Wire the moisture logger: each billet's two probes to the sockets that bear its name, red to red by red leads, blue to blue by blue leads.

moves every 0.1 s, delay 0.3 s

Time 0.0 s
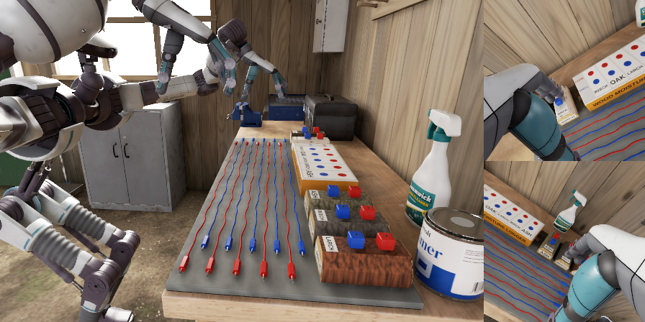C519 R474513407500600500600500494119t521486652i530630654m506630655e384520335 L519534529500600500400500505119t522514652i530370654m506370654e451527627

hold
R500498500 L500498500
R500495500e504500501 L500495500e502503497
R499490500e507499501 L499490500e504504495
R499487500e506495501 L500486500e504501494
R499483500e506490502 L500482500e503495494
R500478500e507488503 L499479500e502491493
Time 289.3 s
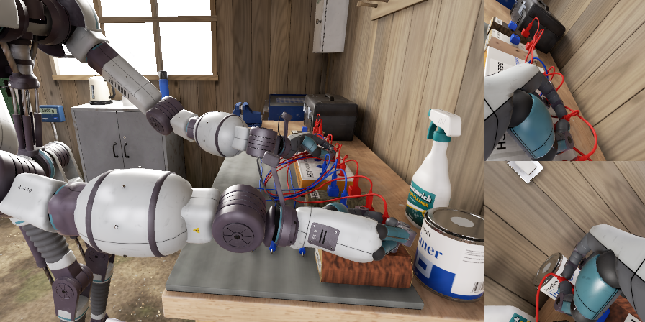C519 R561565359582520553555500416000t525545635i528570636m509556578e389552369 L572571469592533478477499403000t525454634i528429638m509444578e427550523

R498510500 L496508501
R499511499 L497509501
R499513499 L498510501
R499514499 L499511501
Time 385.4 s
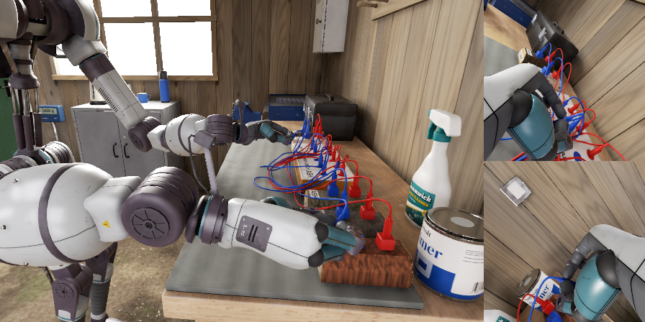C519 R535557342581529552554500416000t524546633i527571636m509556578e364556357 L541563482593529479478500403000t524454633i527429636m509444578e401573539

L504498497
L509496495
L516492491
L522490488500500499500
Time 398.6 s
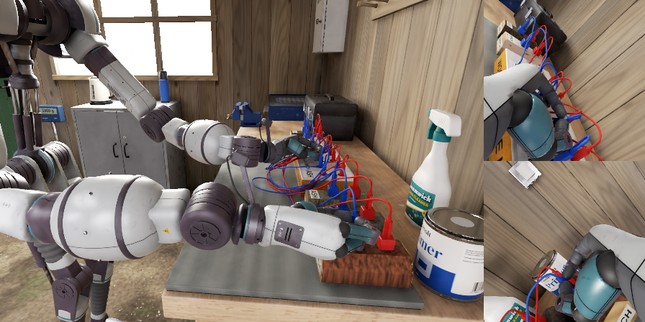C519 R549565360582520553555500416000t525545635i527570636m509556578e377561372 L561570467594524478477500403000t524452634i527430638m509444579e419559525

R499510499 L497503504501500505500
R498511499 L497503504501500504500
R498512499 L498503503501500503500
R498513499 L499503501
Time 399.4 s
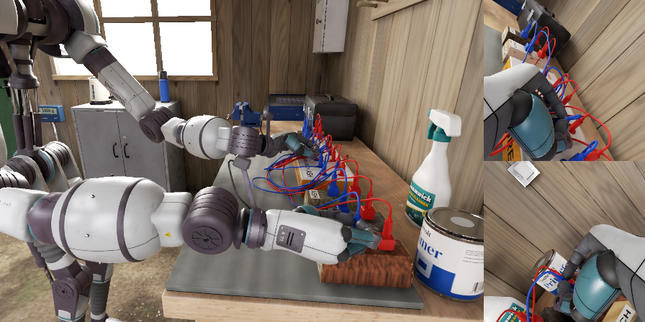C519 R549567359582520553554499416000t527545635i528570636m509556578e378561371 L559571470592533479477500403000t524452634i527430638m509444579e418560527

hold
R499509499 L499495500
R501510500 L498489500e502499504
R500510499 L500490499t504477486i505524484
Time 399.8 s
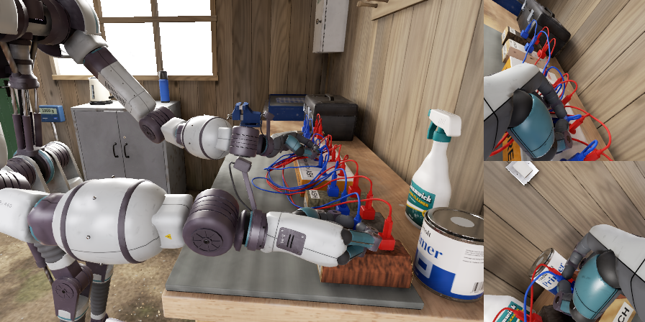C519 R550568360582521553555500416000t527546635i528570636m509556578e378561372 L559571470592534479477500403000t524452634i527430638m509444579e418560527

R499511498 L503498499500500499500t503481489i504520487m500500498
R498512498 L508504500498500493500t502485492i503516490m500500497
R497512498 L512504501497500488500t502488494i502514492m500500498
R497513500 L513505501498500491500t502487493i501515491m500500501
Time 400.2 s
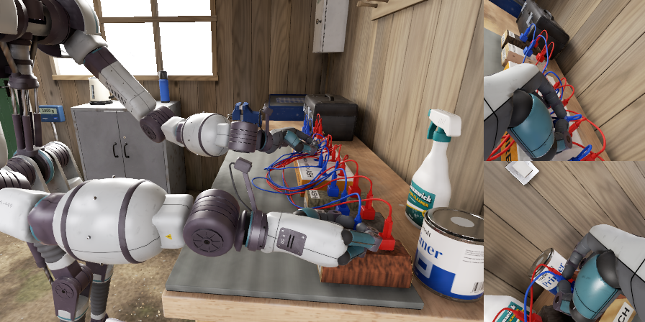C519 R550568360582520553554500416000t528546635i528570636m509556578e378561371 L559567470592533479477500403000t523452634i527430638m509444579e419559528

R498513501 L513503501m500500501
L508506500t503488493i503514492m500500501
R499512499 L503510499m500500501
L501510499t503486493i503515491
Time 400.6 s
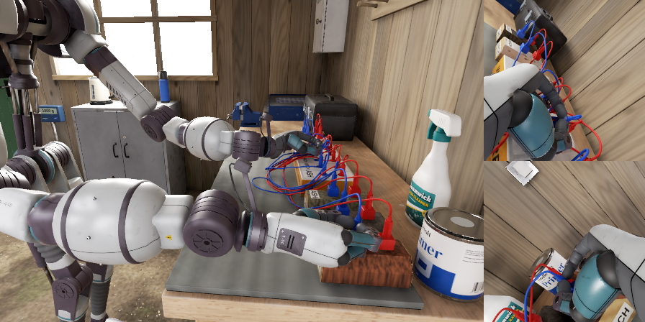C519 R550568360582520553554500416000t528546635i528570636m509556578e378561372 L564568471595521478477500403000t523453634i527430638m509444577e420558527

L502508500t503484491i503517489
Lt504482490i504519488
Lt504480488i504521486
Lt504477486i502522485
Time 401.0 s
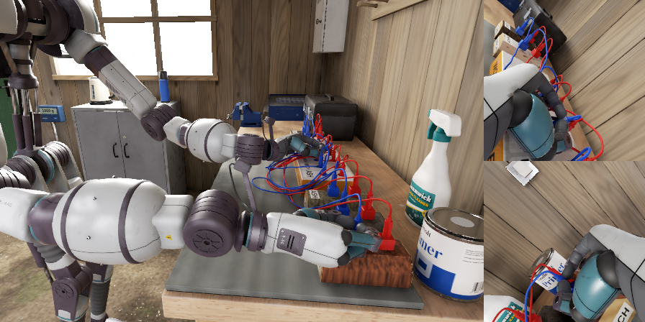C519 R550568360582520553554500416000t528546635i528570636m509556578e379560371 L564570470595521478478501403000t523453634i527430638m509444578e420557526

Lt505475485i504524483
Lt504475485
R499511499
R500508499 L503505499
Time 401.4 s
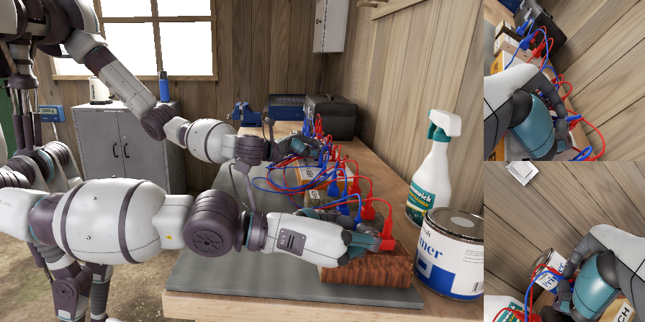C519 R550568360582520553554500416000t528546635i528570636m509556578e379560371 L564570470595521478478501403000t524453634i528430637m509444578e420557526

R500506499 L503505498
L501504498
R500506500 L499504497
L497504497
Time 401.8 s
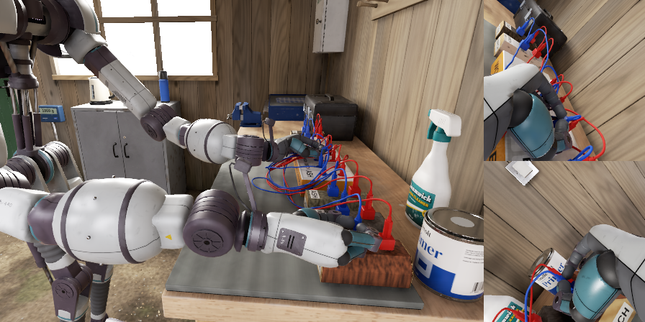C519 R550568360582521553554500416000t528546635i528570636m509556578e379561372 L564570470595521479478501402000t523452634i527430638m509444578e420557525

L495505496
L495505496
L495504498
L493504499
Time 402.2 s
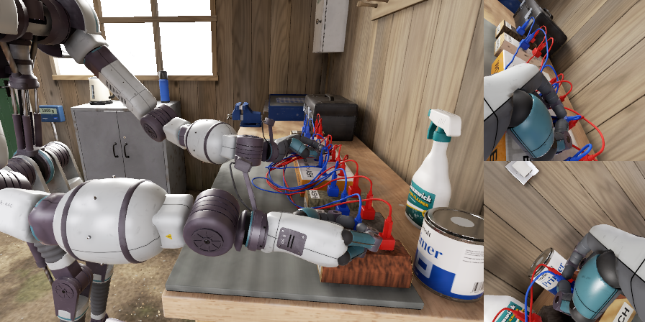C519 R550568360582521553554500416000t528546635i528570636m509556578e378561372 L564570470595521478477501403000t523452634i527430638m509444578e419558526

L493504499
hold
hold
hold
